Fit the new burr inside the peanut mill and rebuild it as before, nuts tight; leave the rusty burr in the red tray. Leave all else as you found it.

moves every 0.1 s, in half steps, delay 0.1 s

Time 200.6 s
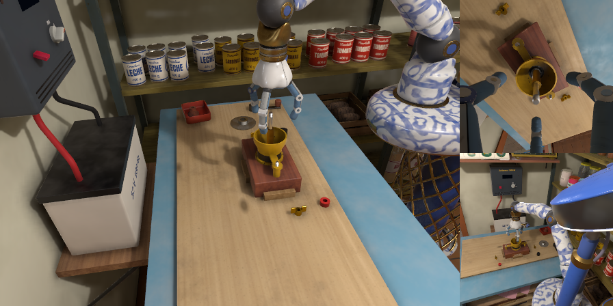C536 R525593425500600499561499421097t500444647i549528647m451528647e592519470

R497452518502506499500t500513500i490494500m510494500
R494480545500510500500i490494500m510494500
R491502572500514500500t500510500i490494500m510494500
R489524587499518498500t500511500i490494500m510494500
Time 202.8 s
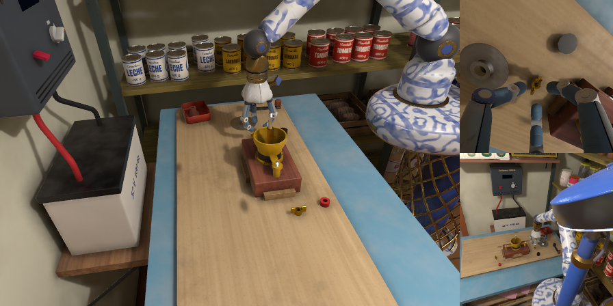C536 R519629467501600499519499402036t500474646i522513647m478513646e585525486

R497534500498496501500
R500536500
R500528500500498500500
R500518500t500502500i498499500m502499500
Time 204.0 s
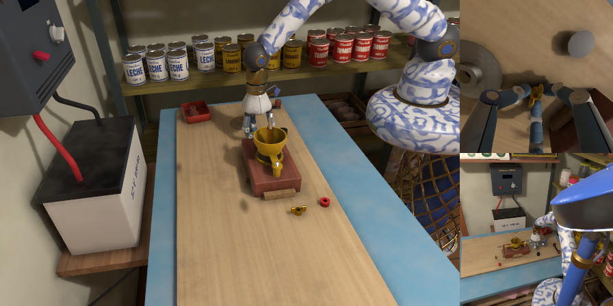C536 R519638467501600499521499402020t500483646i516509647m485509647e582529486

Rt500499500i495497500m500499500
Ri495496500m499500500
Rt500502499i498498499m502498499
Rt500506497i494496496m508496496
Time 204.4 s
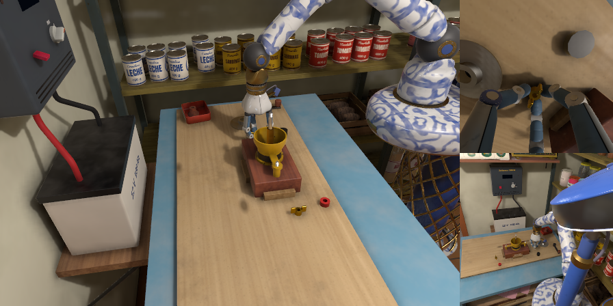C536 R519638467501600499521499402016t500482647i511507648m486508647e582529486

Rt500507497m509495496
R500492500m507495497
R500482500t500506498i494497497m507494497
R502466499t500507497i493496496m508493495
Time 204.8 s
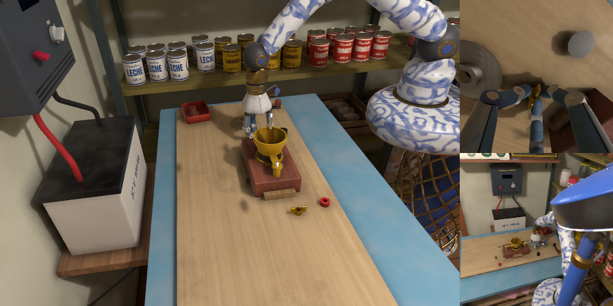C536 R519638467501600499521499402013t500483646i511506646m488508647e582529486

R502450496500502500500i492496496m509493495
R502430487500504500500
R503416476500506500500t500508497m509493495
R506412458500506500500
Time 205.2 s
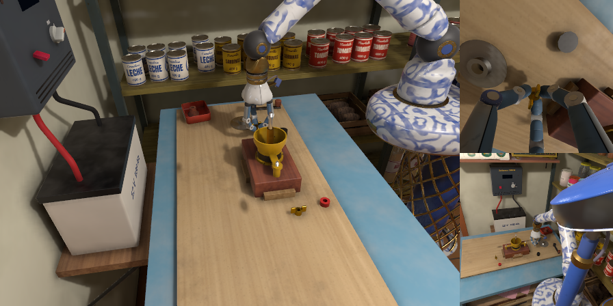C536 R519625465500600499520499402013t500483646i510506646m488507647e588522485

R510420441500506500500t500509496i491496495m510492494
R512440428500506500500t500510496i490495494m511491493
R512464428i489495494m511490493
R510490438502504499500
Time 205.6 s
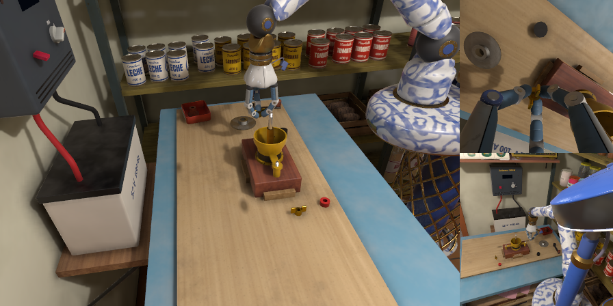C536 R521611455500600499516499401013t500483646i510506646m488507647e591518481

R507508454i490495495
R504518475499502498500
R502516490
R500510497
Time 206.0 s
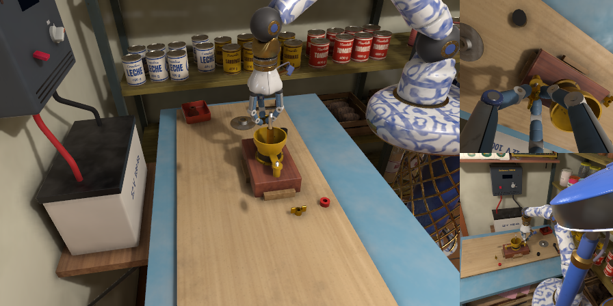C536 R523612444501600500514500401012t500483647i510506646m487507647e591519476

hold
hold
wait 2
R500500500
R500504500
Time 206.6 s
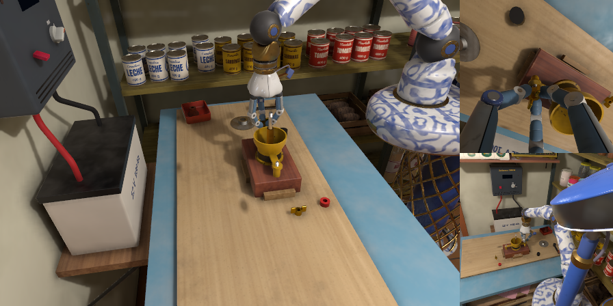C536 R523613444501600499514499401012t500483647i510506646m487507647e590520476

R500508500
R501510502
R501510502t500510495i492495495m512489492
R500512500
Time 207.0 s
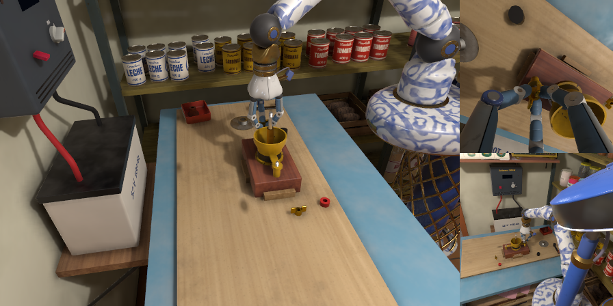C536 R523615444501600499514499401012t500483647i510506646m487507647e590520476

R500512500
R500512500
hold
hold
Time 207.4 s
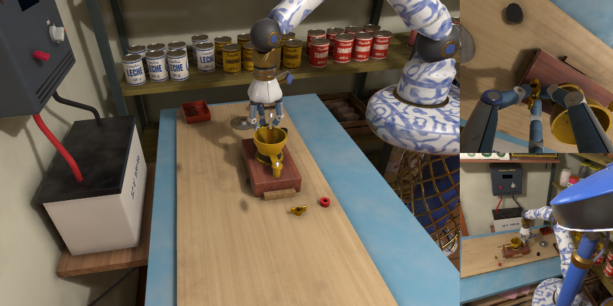C536 R523617444501600499514499401012t500484646i510505646m487507647e589521476

hold
Rt500506498i495497498m507493496
Rt500502499i499499499m502498499
R500498503t500499500i501500500m499500500
Rt500499500i501501500m499500500
R500500500t500498500i501501500m498500500
Rt500497500i502501500m498500500
Rt500494500i507504500m493503500
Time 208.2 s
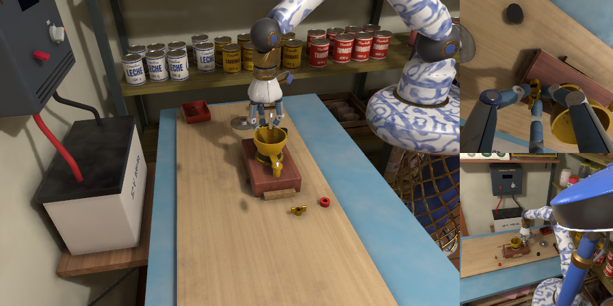C536 R523617444501600499514499401018t500481647i512507646m485509647e589521476

Rt500492500i510506500m490505499
Rt500495500i509505500m490505499
Rm495503500
R500496500m499501500
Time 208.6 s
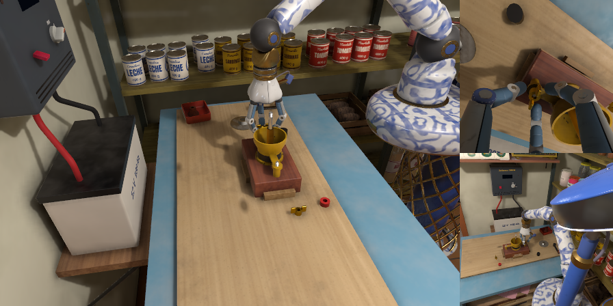C536 R523617444501600499514499401035t500474647i521512646m477513646e589521476

R500488500
R500476500
R502452499500506500500
R502430496500512500500
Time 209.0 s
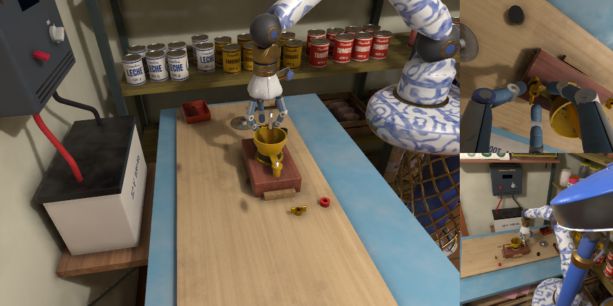C536 R523612444501600499512499401037t500474647i522513646m477513646e591519476

R504412486500520500500
R507406472500526500500
R513410451500528500500
R517422432500530500500
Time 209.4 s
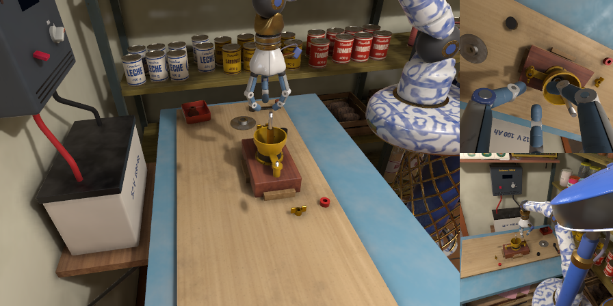C536 R525592438500600499495499400036t500474647i522513646m477513646e596515473

R522444416500530500500
R525466404500530500500
R528490398500530500500
R527510397500530500500
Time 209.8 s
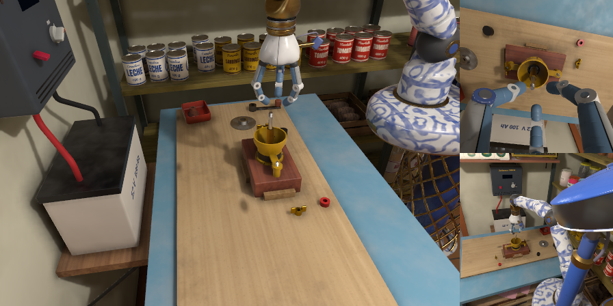C536 R529584421500600499475499403036t500474647i522513646m477513646e598515466

R526530403499530498500
R525546407499530498500
R521562415500530500500
R519574425498532501500
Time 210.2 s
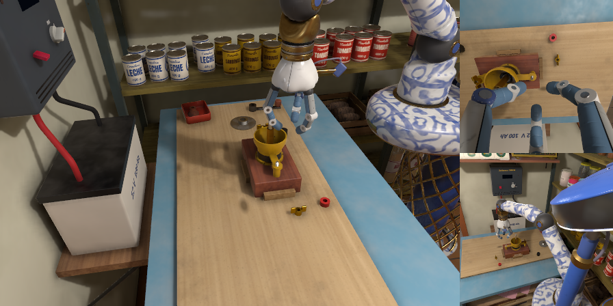C536 R534592401501600500454500411036t500474647i522513646m477513646e596521454

R517586437498530501500
R515592450498530501500
R510596462498530501500
R507596472498528501500
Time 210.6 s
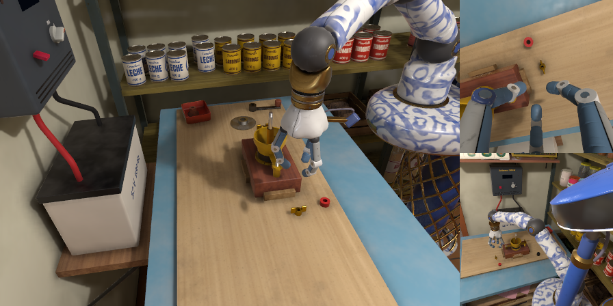C536 R537610388500600500435500424036t500474647i522513646m477513646e595529444

R504584483500524500500
R503568492500520500500
R502546499498514501500
R500526500498508501500
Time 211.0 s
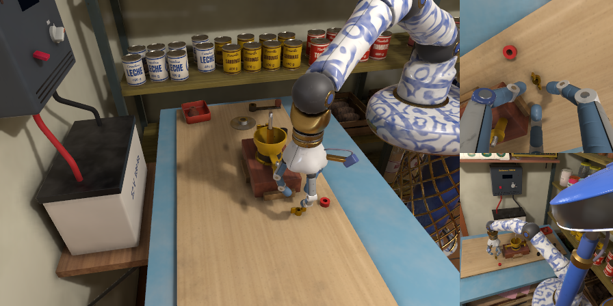C536 R538627385501600500423500436036t500474647i522513646m477513646e593537439

R500512500
R500504500
hold
hold
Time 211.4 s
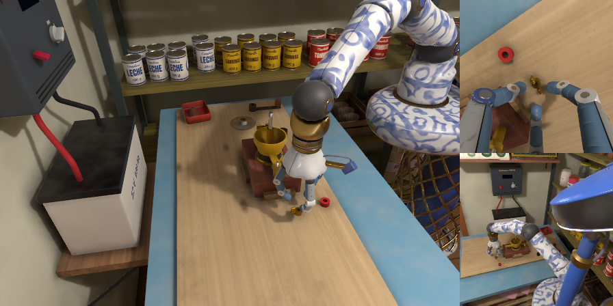C536 R538630385500600500422500438036t500474647i522513646m477513646e592538438

R500510500
R500522500499498498500
R500532500
R500536500
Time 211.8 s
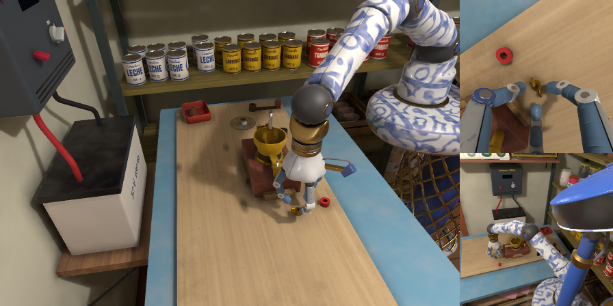C536 R538634385501600499422500437036t500474647i522513646m477513646e591540438

R500530500
R500518500t500503500i498499500m502499500
R500508500t500505500i496498500m504498500
R500504500t500505500
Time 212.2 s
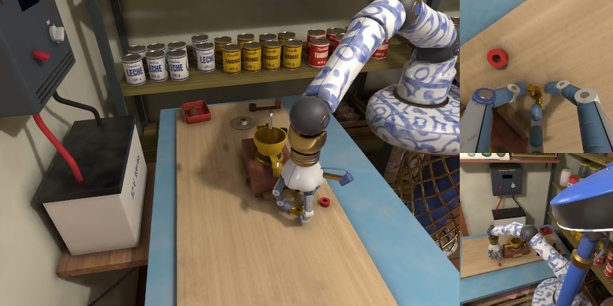C536 R538638385501600499422500437033t500477647i521512647m478513646e590542437

Rt500505500i496498500m504498500
Rt500505500i496498500m504498500
Rt500505500i496497500m504498500
Rt500505500i496497500m504498500
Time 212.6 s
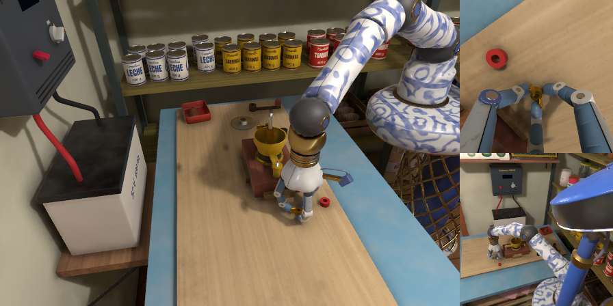C536 R538638385501600499422500437024t500482647i517510647m482511646e590542437

Rt500505500i496497500m504497500
Rt500501500i498499500m504497500
Rt500499500i500500499m504497500
Rm505498500
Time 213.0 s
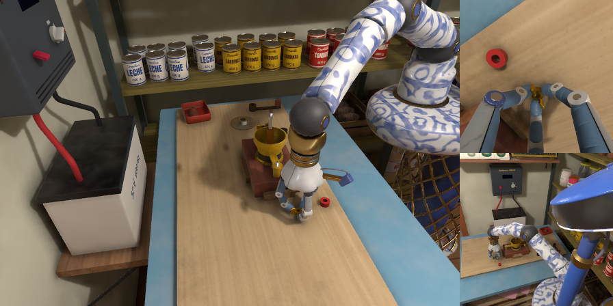C536 R538638385501600499422500437017t500485647i515509647m486507647e590542437

Rm505498500
Ri499500500m506498500
Rt500502499m502499499
R500492500t500506498i494497498m506497497
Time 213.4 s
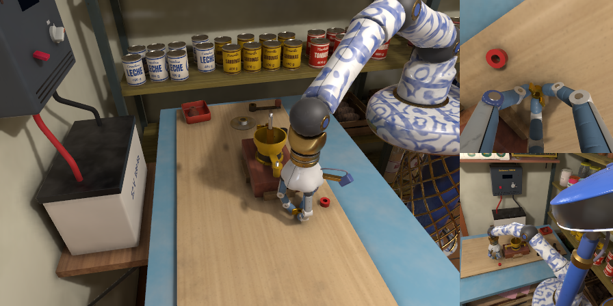C536 R538638385501600499422500437016t500484647i516509647m490506647e590542437

R501482502t500509496i490494495m508495494
R500464503
R498448504t500507497
R494428511500502500500m507496496
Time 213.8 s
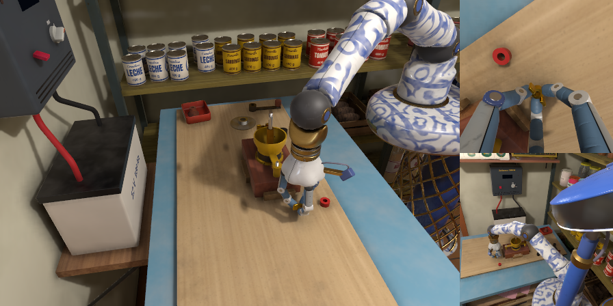C536 R538633385501600499422500437013t500486646i515509647m491506646e591540438

R489418523
R479414543500502500500
R471420558
R466440564502502499500
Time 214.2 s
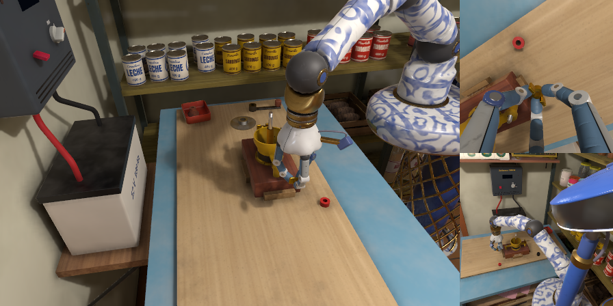C536 R534614393500600498422499438013t500485646i515509646m491506646e593530445

R465464566i490494495m507495496
R469490556500502500500i491494495m506496497
R479510543
R487518525
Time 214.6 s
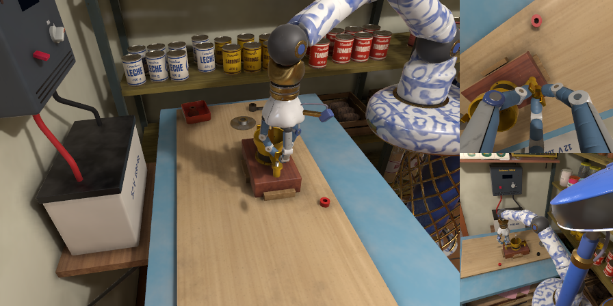C536 R528611405501600498421500439013t500485647i515509646m490506646e591528451

R495516510
hold
R500502500
R500500500
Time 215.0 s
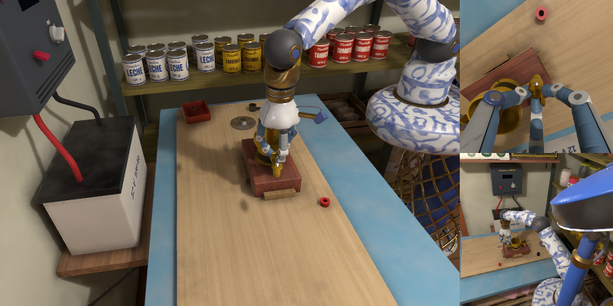C536 R527613406501600499421500439013t500485647i514509646m490506646e591528451

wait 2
R498502501
R498504501
R498508501
R501510502
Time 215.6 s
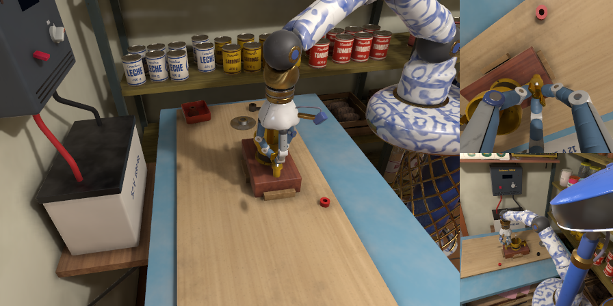C536 R527614406501600499421500439013t500485647i514509646m490506646e590529451

R501510502
R500510500
R500510500
R500510500
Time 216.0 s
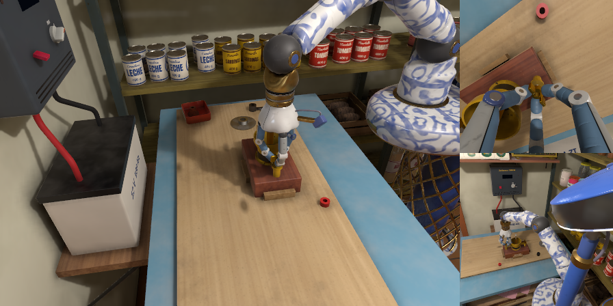C536 R527616406501600499421500439013t500485647i514509646m490506646e590529451

R500506500
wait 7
R502498499t500505498i494495497m505497498
Rt500502499i498498499m502499499
Rt500499500i501500500m499500500
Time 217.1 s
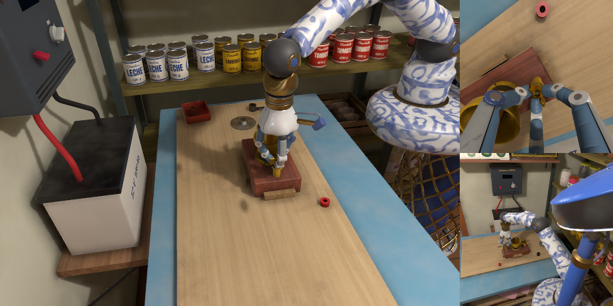C536 R527617406501600499421500439016t500484647i515510646m489507647e590530451

R500498500t500499500i501501500m499501500
Rt500498500i502501500m499501500
Rt500498500i502501500m498501500
Rt500494500i505502500m494503500
Rt500489500i508504500m490506500
Rt500489499i506503500
Rt500495500i503501500
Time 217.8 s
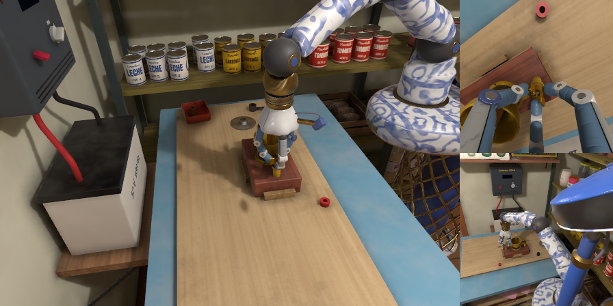C536 R527617406501600499421500439030t500476647i521512646m482510647e590530451

R500498500m497502500
R500488500t500496500i505502500m493504500
R501476502t500498500i503502500m496502500
R503458500500494500500t500493500i507504500m492504500
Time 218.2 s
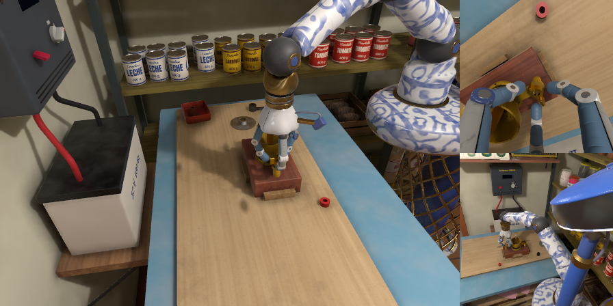C536 R527615406501600499421500439041t500471647i524514646m476514647e590529451

R507444499500484500500t500489500i510506500m490506500
R521442497500474500500t500484500i514508500m486508500
R536452495500466500500t500482500i516509500m484509500
R552470492502462499500t500482500i516510500m484509500
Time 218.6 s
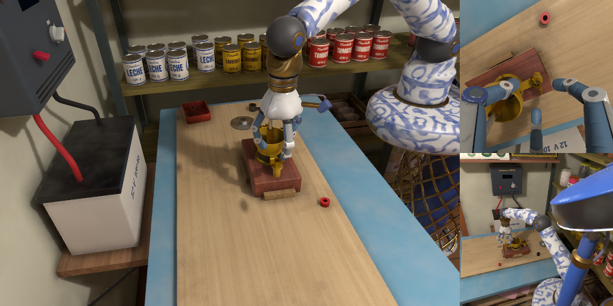C536 R529606406500600498428499431062t500461647i533519647m467519647e593525453

R559490491502462499500t500482500i517510500m483510500
R557512492502464499500
R549526495500466500500m493504499
R533528495500474500500
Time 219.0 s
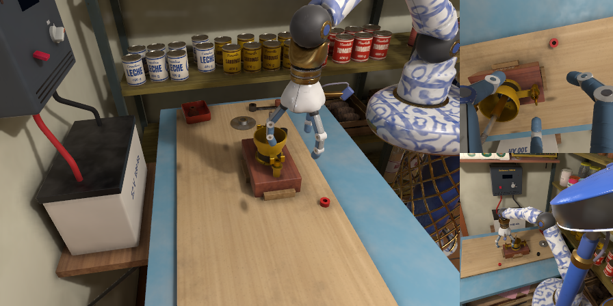C536 R542604404500600499452500412107t500438647i553531647m447531647e600517456

R514522498500484500500
R504512499
hold
hold
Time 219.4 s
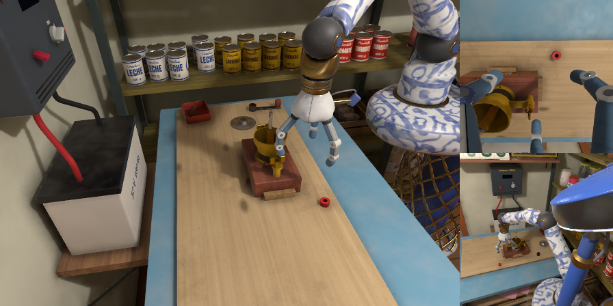C536 R545608404500600499461499408110t500437647i554532647m446531647e600517456

hold
hold
R498508501500498500500
R498518501
R500530500
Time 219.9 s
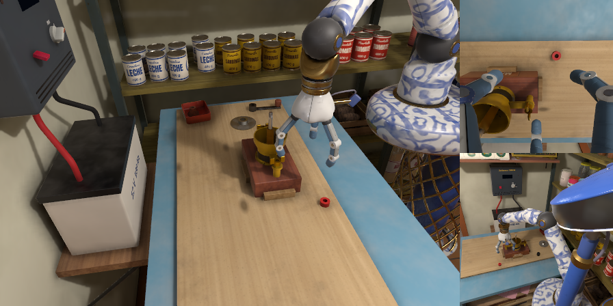C536 R545609404500600499462500408110t500437647i554532647m446531646e600517455

R500538500
R500534500
R499522498
R492510499
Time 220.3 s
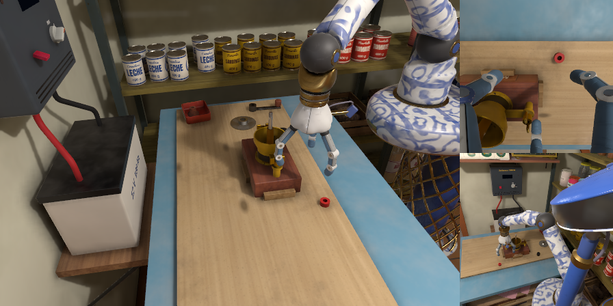C536 R544616404500600499462500408110t500437647i554532647m446531646e598519454

R482504500
R477502504
R478500511
R482498521
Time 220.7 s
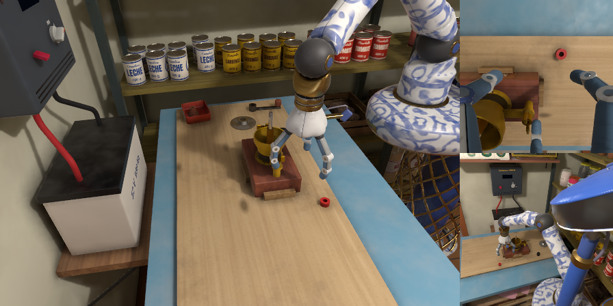C536 R541617404500600499462500408110t500437647i554532647m446531646e596521454

R485500529
R495500534
R506500532m497498500
R519498528
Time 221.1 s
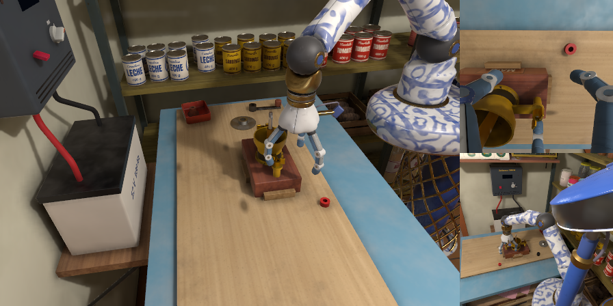C536 R539617409500600499462499407110t500437647i554532647m447534646e595521457

R528498520m498495501
R532498509m500494501
R533500498m502494501
R531500486m505495501
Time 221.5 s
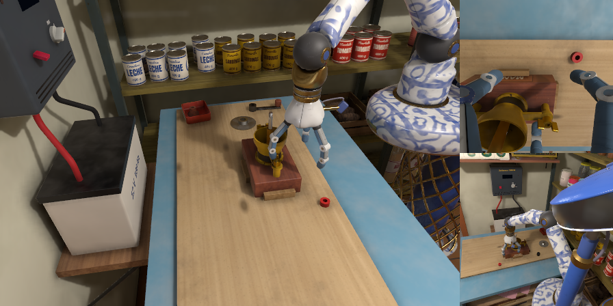C536 R543617413500600499462499408113t500437647i554532647m441533646e599516459

R524500476m507496501
R515500468
R502500466m507498500
R491500468
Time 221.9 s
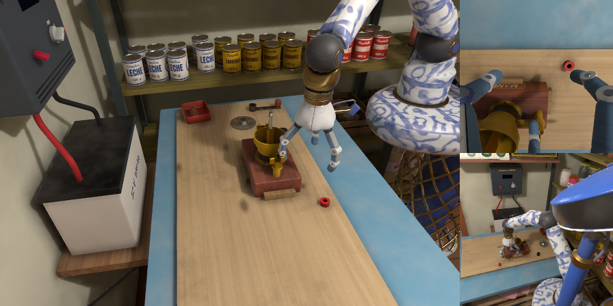C536 R548617408500600499461500408110t500437647i554532647m443526647e600516456

R482500473
R473500481m501504500
R467502489m499506500
R466502503m497508500
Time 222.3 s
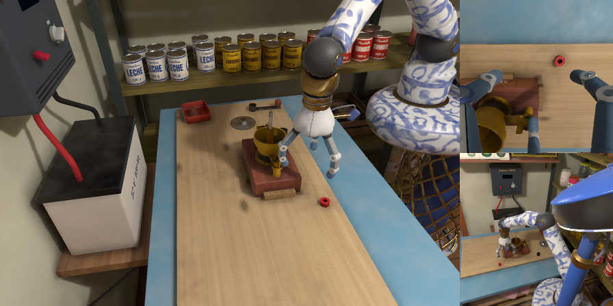C536 R545617404500600499461500408105t500437647i554532647m449523647e598519454

R468502515m496509500
R474500525m494508500
R485500532m493505499
R498500534m493503499
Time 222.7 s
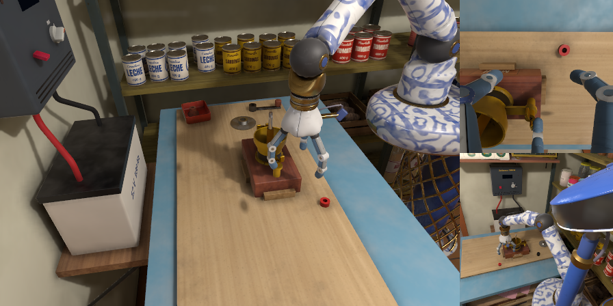C536 R539617406500600499462499407109t500437647i554532647m449535647e595522456

R511500533m495501499
R519500528
R527500519m499497500
R532498506m501495501
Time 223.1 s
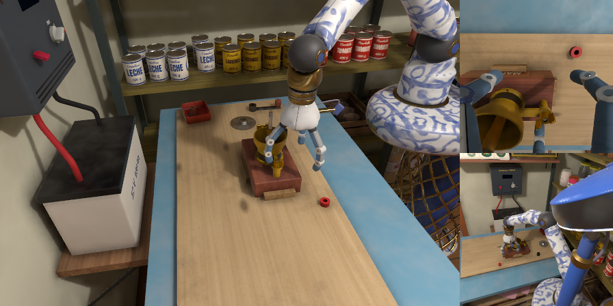C536 R540617412500600499462499407114t500437647i554532647m443540646e597519459

R534498497m503493501
R531498486m505491501
R526500475m507491501
R515500468m509493502
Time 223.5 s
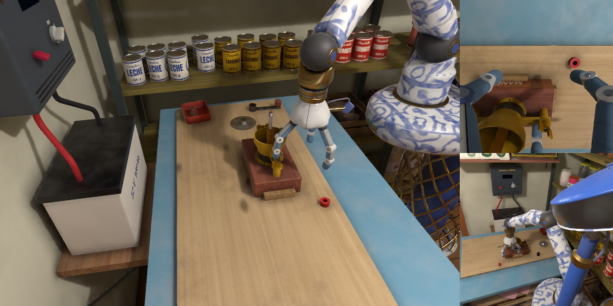C536 R547617412500600499462499408115t500437647i554532647m439535645e600515459

R504500465m509496502
R491500465m508498501
R482502470
R473502481
